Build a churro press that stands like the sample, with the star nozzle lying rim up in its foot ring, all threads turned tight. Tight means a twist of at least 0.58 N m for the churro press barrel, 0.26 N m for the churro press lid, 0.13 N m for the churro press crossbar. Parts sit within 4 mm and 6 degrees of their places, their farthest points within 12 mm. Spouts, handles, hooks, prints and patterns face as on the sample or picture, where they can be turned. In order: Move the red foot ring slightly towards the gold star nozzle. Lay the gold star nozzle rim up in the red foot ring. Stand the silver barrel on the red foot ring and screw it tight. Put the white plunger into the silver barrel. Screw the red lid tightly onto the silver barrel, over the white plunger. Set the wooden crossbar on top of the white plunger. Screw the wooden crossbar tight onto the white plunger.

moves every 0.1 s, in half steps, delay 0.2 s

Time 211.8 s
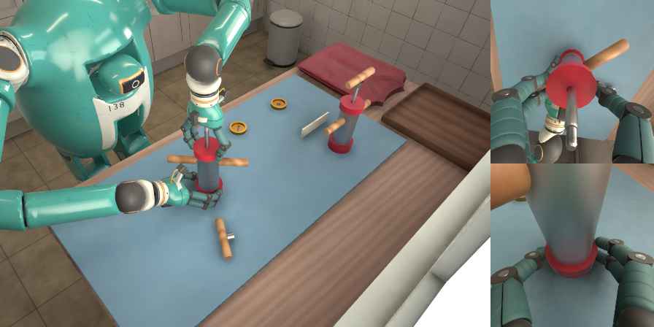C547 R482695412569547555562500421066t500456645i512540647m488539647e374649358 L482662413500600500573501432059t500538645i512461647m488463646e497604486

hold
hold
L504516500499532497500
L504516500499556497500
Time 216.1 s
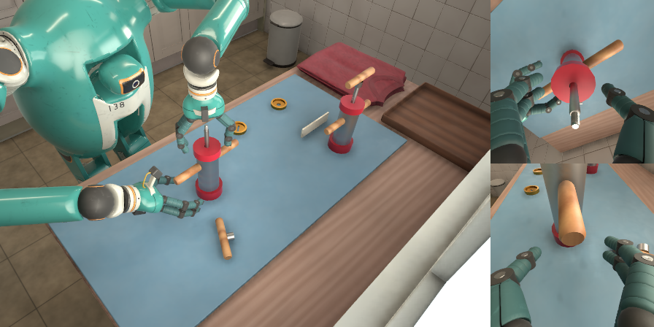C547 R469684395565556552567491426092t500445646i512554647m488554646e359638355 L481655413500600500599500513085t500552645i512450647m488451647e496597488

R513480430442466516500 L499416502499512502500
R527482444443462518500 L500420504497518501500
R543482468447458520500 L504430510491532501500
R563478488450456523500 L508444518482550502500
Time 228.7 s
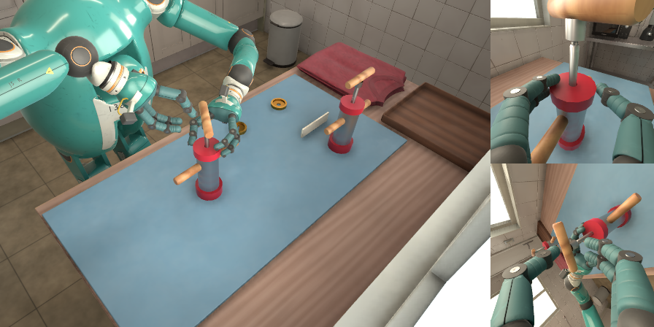C547 R471631409567573510426566513035t500473646i512525646m488526647e378601358 L483660415468520407405500532058t500543645i512475647m488459647e503665543

R504484512495520545500 Li500506500
R504486510493518540500 Li500506500
R503490508495514530500 Li500506500
R502494505497510518500 Li500507499
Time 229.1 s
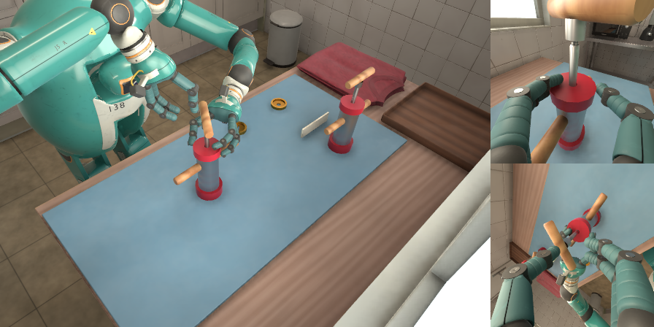C547 R471628411538593500410537522035t500473646i512525646m488526647e397592366 L483660415468520407405500532056t500543645i512480647m488459647e503665543

R499496502496506509500 Li500508499
Li500508499
R500500500500500500500 Li500507499
Li500507499
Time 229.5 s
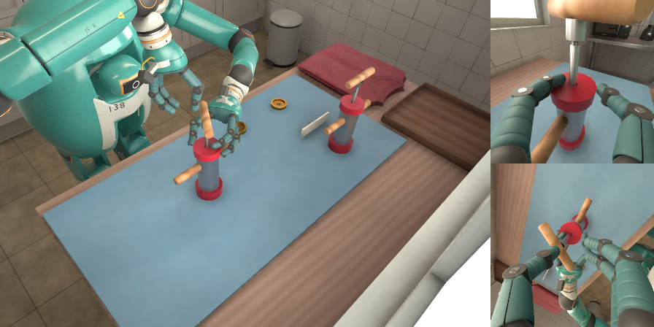C547 R471626412525597495407526527035t500473646i512525646m488526647e402590369 L483660415468520407405500532054t500543645i512485648m488459647e503665543

Rt500501500m500499500 Li500507499
R501502498t500505500i500496500m500495500 Li500504499
R503508499t500505500 Lt500488499i500508496m500508499
R503514499t500505500i500496500m500495500 Lt500477496i500515492m500517497
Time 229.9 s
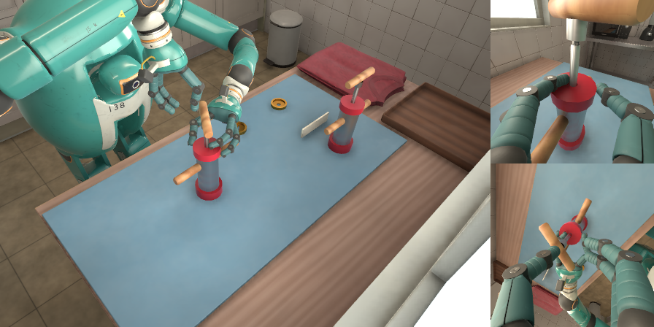C547 R471626412525597495407526527034t500474646i512525646m488525647e402590369 L483660415468520407405500532052t500543645i512489648m488459647e503665543

R503520499t500505500i500496500m500495500e498502499 Lt500470493i500520490m500521496
R503524499t500505500i500496500m500495500 Lt500472493
R500524500t500505500i500496500m500495500 Lt500471493i500522490m500523496
R500526500t500505500i500496500m500495500
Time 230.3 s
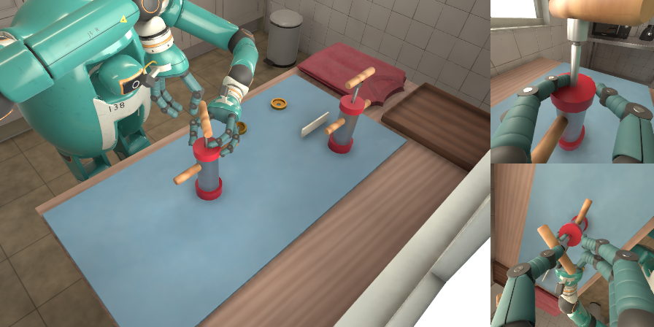C547 R472630412526597495407526527022t500481646i512520646m488519647e401591369 L482660415468520407405500533046t500540645i512490646m488462646e503665543

R500522500t500505500i500496500m500495500
R500516500t500505500i500496500m500495500
R500510500t500505500i500496500m500495500
R499504513500502500500t500505500i500496500m500495500
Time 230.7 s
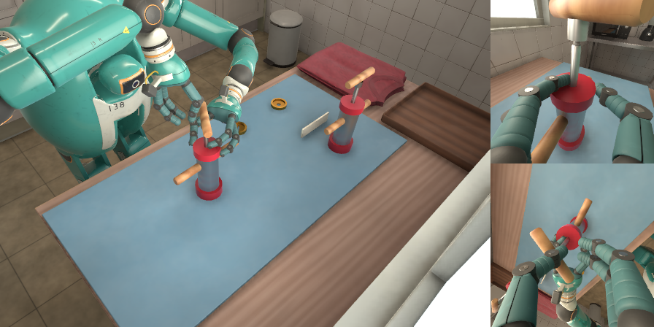C547 R472635412525597495407526527011t500487646i512516646m488513647e401594368 L482660415468520407405500533046t500540645i512491647m488462646e503665543

R498502533502506501500t500505500i500495500m500495500
R514500553503510499500t500505500i500495500m500495500
R543500566503514499500t500503500i500495500m500496500
R569502553503516499500i500495500
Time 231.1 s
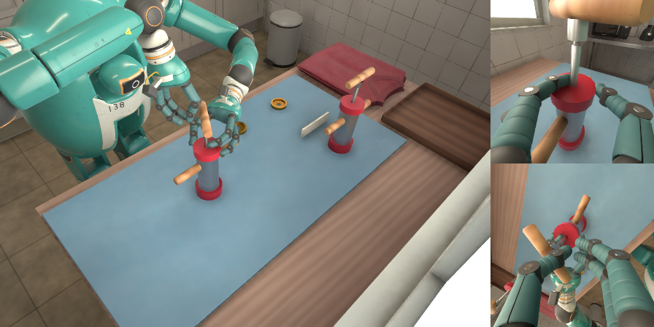C547 R471636417525597495408525530000t500493646i512511646m488508647e406593370 L482660415468520407405500533046t500540645i512491647m488462646e503665543

R586502521505516498500t500501500i500499500e559498547
R585500482505518498500t500506497i500496498m500494497e539502531
R570500444505518498500t500512494i500492496m500489495e519510512
R538502420505516498500t500513492i500490495m500488494
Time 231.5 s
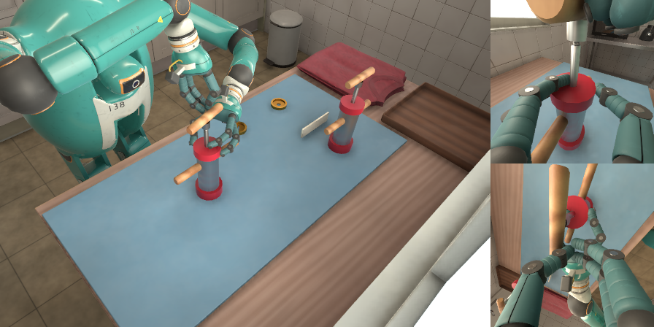C547 R487636425525597495413525542000t500495646i512507647m488505647e418593380 L483660415468520407405500533046t500539645i512491647m488462646e503665543

R502498408503516497500t500508496i500494498m500492497
R461502420503516499500t500501499i500499500m500497499
R428502442504518500500t500499500i500501500m500499499
R414500479505518498500e425494455
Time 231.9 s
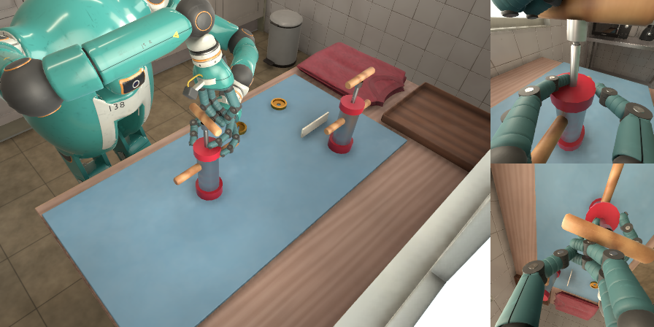C547 R493636408525597495419524554000t500498644i512505646m488504646e413595374 L483660415468520407405500533046t500539645i512491647m488462646e503665543

R414500517505516498500m500498499e437486469
R431500554504516500500
R461500581504516500500
R501498589503516499500
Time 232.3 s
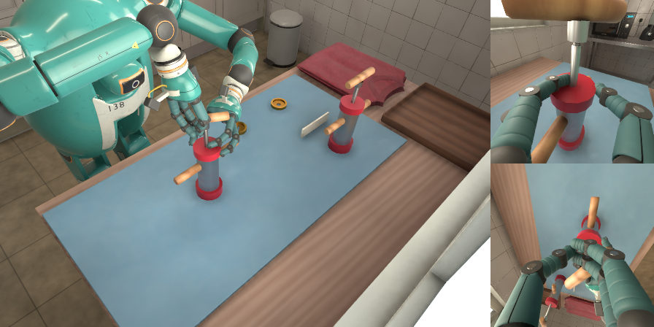C547 R475636406526596496427523565000t500496644i512506646m488504646e400594367 L482660415468520407405500533046t500539645i512491647m488462646e503665543

R538502584504518500500
R568502557504518500500
R586502521504516500500e562498550
R587500481504516500500t500506498i500496499m500495498
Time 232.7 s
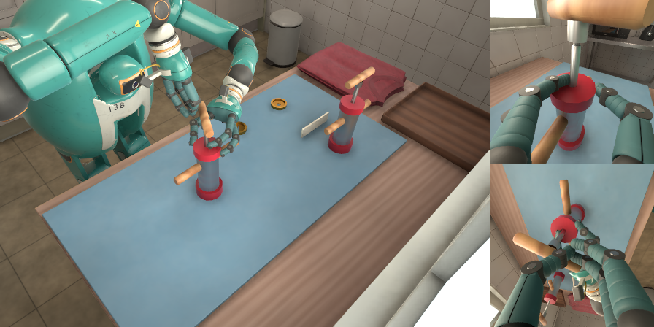C547 R477636424526597495436521574000t500496644i512506645m488504646e413591376 L483660415468520407405500533046t500539645i512491647m488462646e503665543

R571500444505516498500t500514492i500489495m500489494
R539504419505518498500t500522486i500483491m500481490
R500500408503518497500t500522486i500483491m500481490
R461500418503516497500t500521487
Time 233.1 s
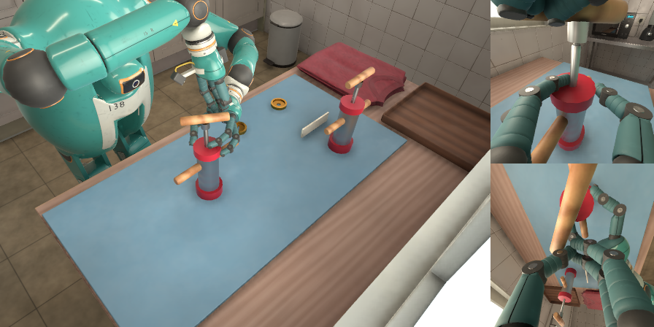C547 R494636418525597496447517583000t500499643i512504645m488503646e418594380 L483660415468520407405500533046t500539645i512491647m488462646e503665543

R430500442505516498500t500519488i500485492e426496447
R414500479504516500500t500515490i500488494m500486492
R413498519503516499500t500509494i500492496m500491495
R433498555504516500500t500503498i500497499m500496498
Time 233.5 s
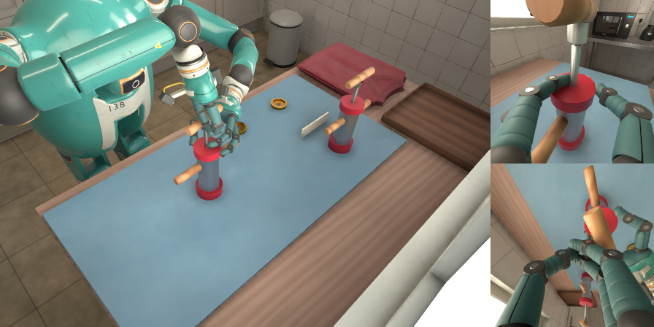C547 R484636403526596496458515590000t500501643i512503644m488502645e404594369 L483660415468520407405500533046t500539645i512491647m488462646e503665543

R462500580504518500500t500498500i500503501m500501500
R500502588504518500500t500497501m500502501e541480531
R538500584504516500500t500498500i500503501e565482547
R568502557504516500500e572494552
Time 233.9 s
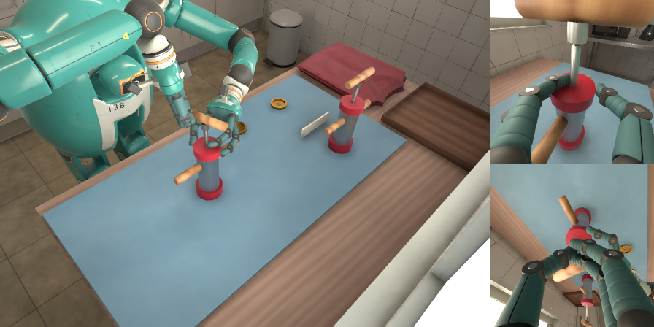C547 R472636415526596495470513595000t500498643i512505645m488503646e404590371 L483660415468520407405500533046t500539645i512491647m488462646e503665543

R588502522504516500500t500499500e565504547
R585500482505516498500e544510530
R570502444505518498500i500499500m500501500e522516511
R539500419505518498500t500499500i500499500e494514487
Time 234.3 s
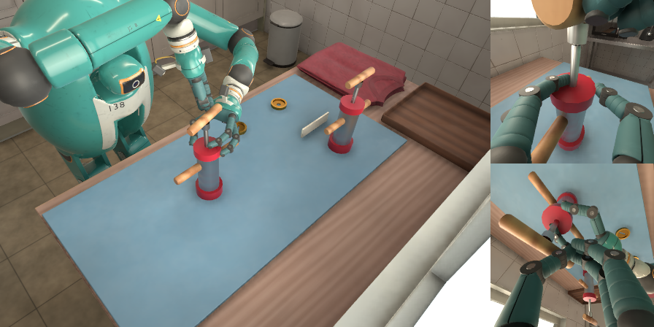C547 R487636425525597495482510598000t500497643i512507646m488503646e417590380 L483660415468520407405500533046t500539645i512491647m488462646e503665543

R500502408503516497500e468510468
R461504418503516499500e444508452
R430496442505516498500e427500450
R416502480504518500500e427496456
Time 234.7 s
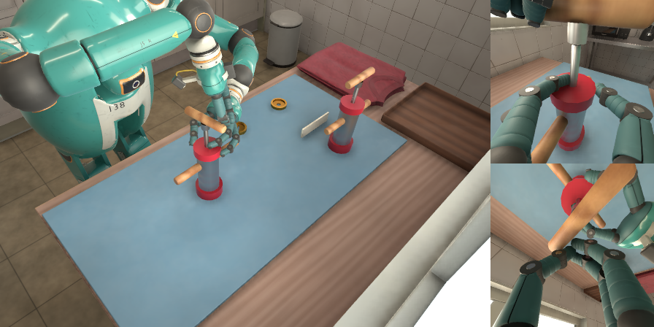C547 R493637408526597495496506600000t500496643i512507646m488504646e411593375 L483660415468520407405500533046t500539645i512491647m488462646e503664543

R409500518504518500500
R431500554504516500500
R462498580504516500500i500499499
R501500591504516500500
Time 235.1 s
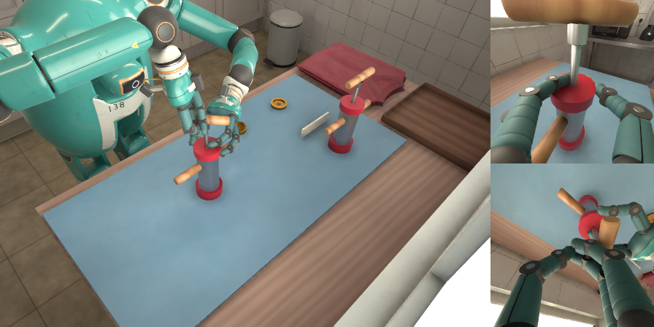C547 R475637406526596495509503600000t500496643i512507646m488504646e399591368 L483660415468520407405500533046t500539645i512491647m488462646e503665543

R538502584504516500500i500499500e567482548
R568502557504516500500t500499500i500499500
R588500522504518500500
R587500481505518498500
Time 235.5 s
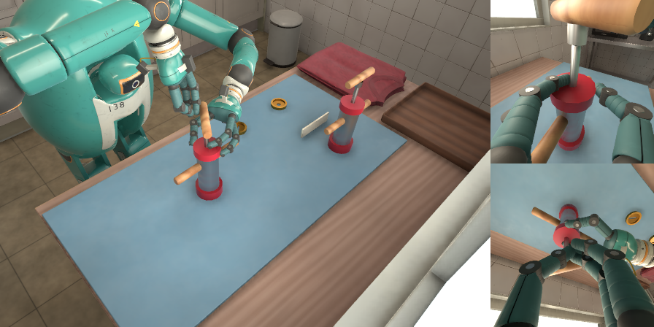C547 R477637424525597495521500598000t500496643i512506646m488503646e411588377 L483660415468520407405500533046t500539645i512491647m488462646e503665543

R570502444503516497500
R536502420503516497500
R501500410505516498500e468506468
R463500419505516498500
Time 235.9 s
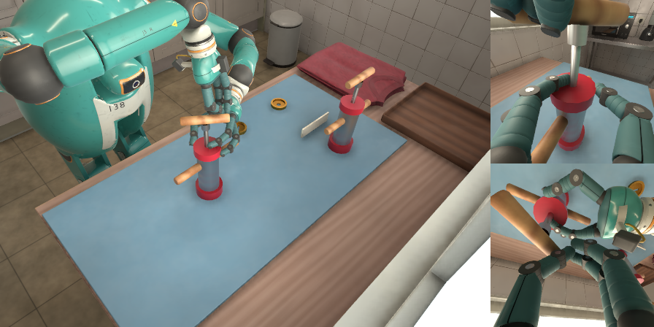C547 R494637418525597495534496594000t500496643i512506646m488503646e417591380 L483660415468520407405500533046t500539645i512491647m488462646e503665543

R431500440503518499500
R414500477503518499500
R414500517504516500500t500504499i500495498m500498499
R431500554504516500500t500513494i500488495m500490496e468482494
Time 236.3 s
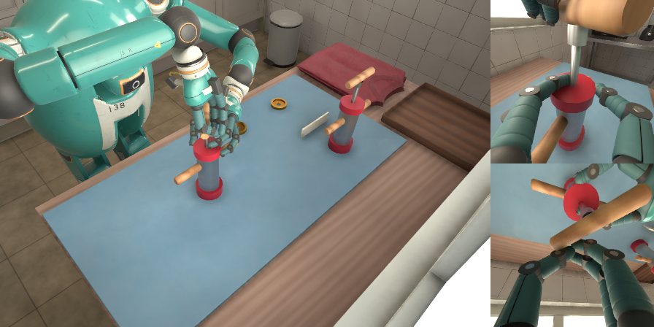C547 R484637403526596495546493588000t500496643i512507646m488503646e403591370 L482660415468520407405500533046t500539645i512491647m488462646e503665543

R459500581504516500500t500521488i500483491m500483491e503476514
R499500590504516500500t500520488i500483491m500483491e541478531
R538504584506518500500t500519488e570490545
R570502556504518500500i500485492m500484491e573496550 Li500522488
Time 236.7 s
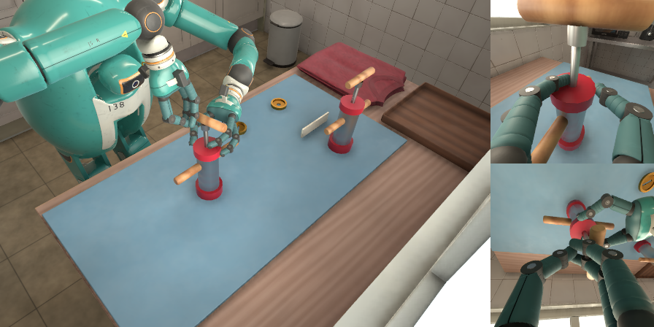C547 R472637415526596494556489582000t500500642i512503645m488501645e403587371 L482660415468520407405500533046t500539645i512491647m488462646e503665543

R588498522503516497500t500515491i500488493m500487493
R586502483505516498500t500509495i500493496m500492496
R571504446504516500500t500503498i500498499m500497499
R542500431503514499500t500497501i500502501m500502501
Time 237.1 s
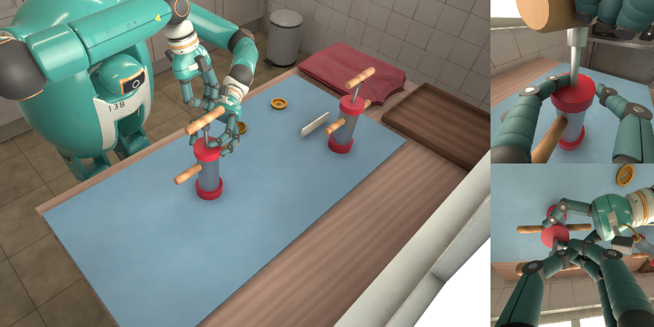C547 R487637425526597495567486573000t500500642i512503645m488501645e417588381 L483660415468520407405500533046t500539645i512491647m488462646e503664543

R511500440503512497500t500497501i500503501m500502501
R497496460503508499500t500497501
R498488484501502503500i500501500m500501500
R498478499501500509500
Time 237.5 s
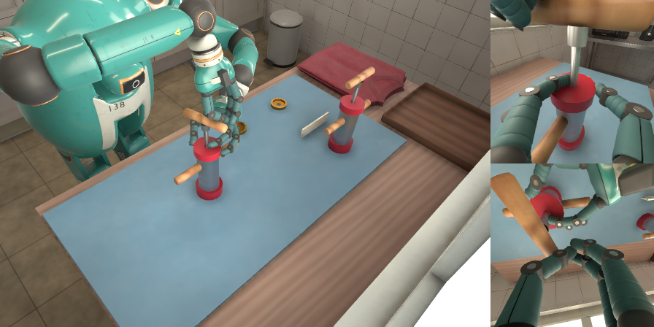C547 R494637412525597495574484566000t500497643i512506646m488504646e416591379 L483660415468520407405500533046t500539645i512491647m488462646e503664543

R497470503503500514500
R497474503502500512500
R497488501502500507500i500499500
Re500492504
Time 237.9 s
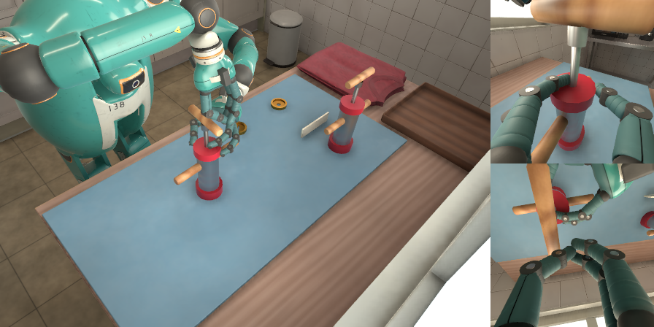C547 R494632412518598497575488565000t500497643i512507646m488504646e418589382 L483660415468520407405500533046t500539645i512491647m488462646e503664543

hold
Rt500498500
hold
R493498502500500504500m500501501
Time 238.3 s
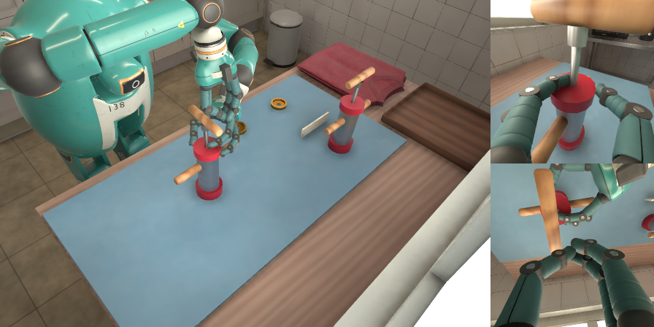C547 R493631412516599497575490565000t500497643i512506646m488504646e418588383 L483660415468520407405500533046t500539645i512491647m488462646e503665543

R478494506502500512500
R466494510504500517500
R460498510503500519500m500501500
R467500506502500516500
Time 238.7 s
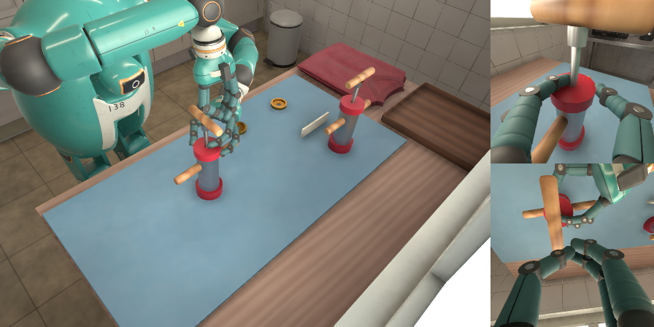C547 R490630413511599498576493565000t500495643i512506646m488504647e418587383 L483660415468520407405500533046t500539645i512491647m488462646e503665543

R478500506502500512500t500500501
R488500504t500505498i500496498m500496498
Rt500514493i500488494m500488494
Rt500515492i500488494m500487494
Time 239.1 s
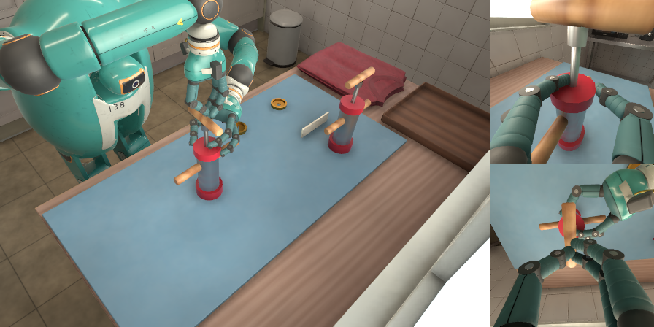C547 R483630414501600499576500565000t500495643i512506646m488505647e418587383 L483660415468520407405500533046t500539645i512491647m488462646e503665543

Rt500507496i500494497m500493497
Rt500501500i500499500m500499500
Rt500497501i500502500m500502500
Rt500487502i500510501m500512501
R499502502502502501500t500477502i500518501m500521501
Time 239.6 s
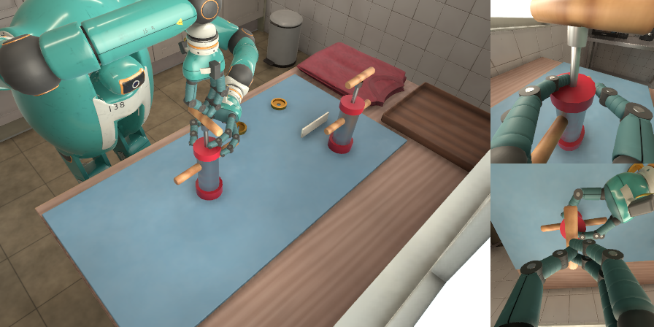C547 R483630414501600499576500565000t500498642i512505645m488504646e418587383 L483660415468520407405500533046t500539645i512491647m488462646e503665543

R497502501t500477502i500518501m500521501
R497506501500502500500m500514500
R497512501500502500500t500494501m500506500
R497518501500502500500t500499500
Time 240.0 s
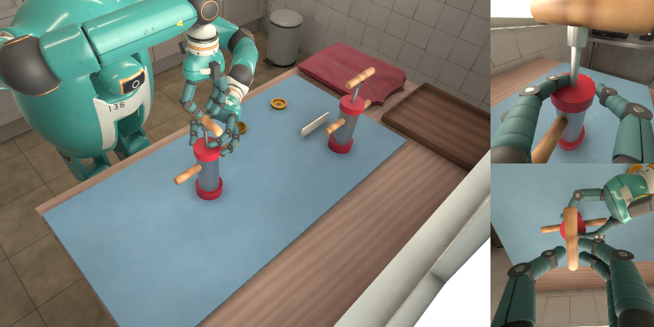C547 R483631414500600500576500564029t500476645i512521646m488523647e418587383 L483660415468520407405500533046t500539645i512491647m488462646e503665543

R500522500500502500500m500499500
R500520500t500501500m500499500
R500514500
R500508500
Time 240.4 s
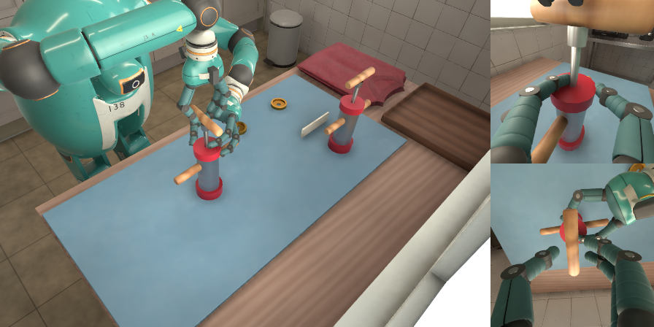C547 R483635415500600500577500563035t500473645i512525647m488526647e418589381 L483660415468520407405500533046t500539645i512491647m488462646e503665543

Rt500501500
hold
hold
Rt500504500i500495500m500494499
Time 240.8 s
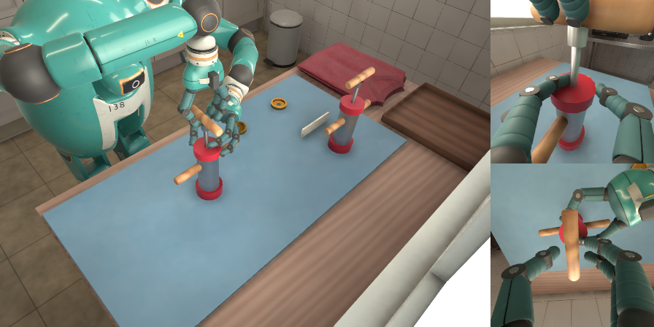C547 R483636415500600500577500563034t500474645i512525647m488525647e418590381 L483660415468520407405500533046t500539645i512491647m488462646e503665543

hold
Rt500504500i500495500m500494499
Rt500504500i500495500m500495500
Rt500504500i500495500m500496500
Rt500504500i500495500m500496500
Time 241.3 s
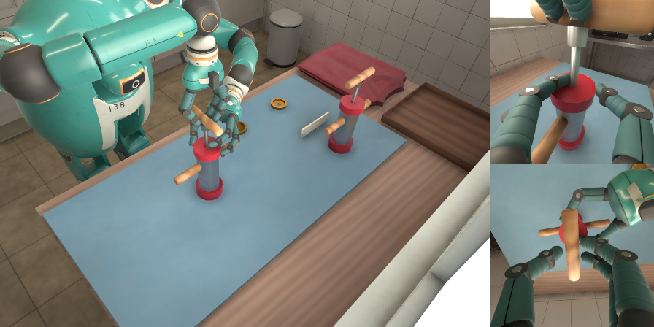C547 R483636415500600500577500563023t500479645i512519647m488519646e418590381 L483660415468520407405500533046t500539645i512491647m488462646e503665543

Rt500504500i500495500m500495500
Rt500504500i500500499m500500501
Rt500506498i500494498m500495498
Rt500518492i500485494m500485494
Rt500528484i500476489m500476488
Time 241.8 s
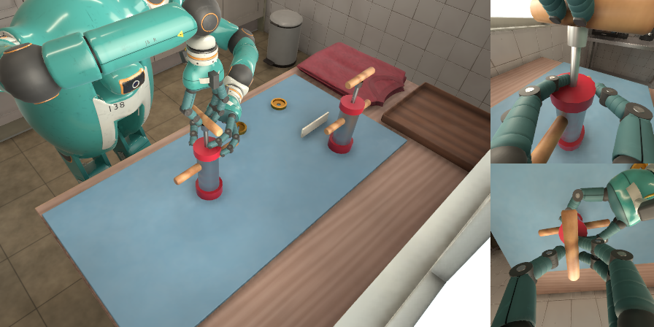C547 R483636415500600500577500563014t500484645i512515646m488515646e418590381 L483660415468520407405500533046t500539645i512491647m488462646e503665543

Rt500530483i500475488m500475488
R500504500500504500500t500530483i500475488
R500516500500514500500
R498528499500534500500e497500497 Li500523487
R499528497500570500500e496494499
R501528498499602502500e499494502
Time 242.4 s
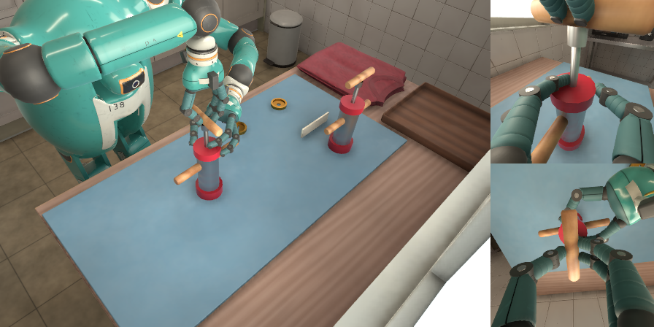C547 R483637415501600500582499557013t500484644i512514646m488515646e417589381 L483660415468520407405500532046t500539645i512491647m488462646e503664543

R501528498499616502500e499492504
R501528498500618500500e499490504
R499528497498620499500e497490503
R499528497499618502500e499490504
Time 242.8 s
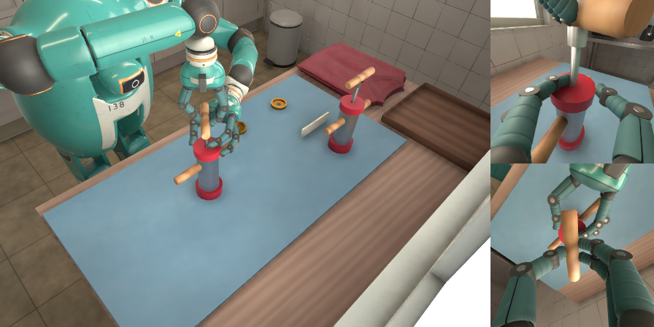C547 R483637415501600501599499486013t500484644i512514646m488515646e416585382 L482660416468520407405500532046t500539645i512491647m488462646e503665543

R499526497499618502500e499486508
R499526497500620500500e499486508
R499526497498620499500e498484510
R500526496499622502500e500486511
